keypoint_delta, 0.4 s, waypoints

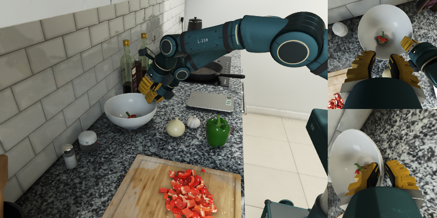R -49 469 891, -60 78 18, 67 37 65, 14. L -53 356 766, -44 86 25, 62 9 78, 32. Camera 549, 0 50 86, 100 -1 0

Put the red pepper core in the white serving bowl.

R526468493483489483516508515 L501493500498499496504500503
